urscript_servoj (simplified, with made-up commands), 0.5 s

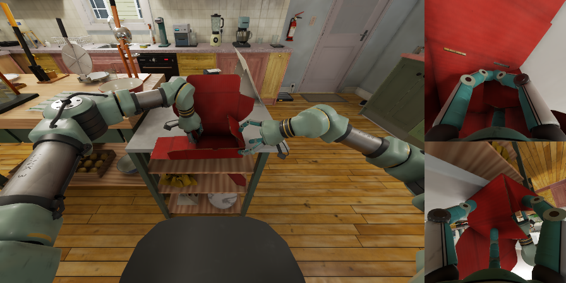R joints 74 56 -68 116 -111 59 119, 527 -133 914, 41 65 -64, -37 76 54, 81, tips 0 -46 146, 52 29 147, -36 18 145. L joints 95 21 -95 78 -116 96 81, 595 81 856, 11 -8 -99, 60 80 0, 1, tips 0 2 144, 2 -7 145, -14 7 144. Torso joints 243. Base. Head 0 42. Camera 102 -3 1286, 74 0 -67, 0 -100 0
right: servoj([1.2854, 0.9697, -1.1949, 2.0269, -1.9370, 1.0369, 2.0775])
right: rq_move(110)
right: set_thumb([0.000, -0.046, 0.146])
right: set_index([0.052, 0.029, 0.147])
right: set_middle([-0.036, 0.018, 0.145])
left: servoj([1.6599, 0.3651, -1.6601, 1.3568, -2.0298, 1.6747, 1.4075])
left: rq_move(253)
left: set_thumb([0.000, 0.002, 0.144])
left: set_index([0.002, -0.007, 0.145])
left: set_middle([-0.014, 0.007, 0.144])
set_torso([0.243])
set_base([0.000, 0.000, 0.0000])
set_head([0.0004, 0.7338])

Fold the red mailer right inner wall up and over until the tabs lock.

right: servoj([1.5223, 0.7679, -1.3644, 1.7516, -1.8243, 1.4514, 1.8158])
right: rq_move(128)
right: set_thumb([0.000, -0.044, 0.147])
right: set_index([0.036, 0.021, 0.147])
right: set_middle([-0.040, 0.024, 0.147])
left: servoj([1.6178, 0.3640, -1.6683, 1.3417, -2.0303, 1.6560, 1.4168])
left: rq_move(190)
left: set_thumb([0.000, -0.022, 0.127])
left: set_index([-0.025, 0.014, 0.117])
left: set_middle([0.025, 0.015, 0.117])
set_torso([0.242])
set_base([0.000, 0.000, 0.0002])
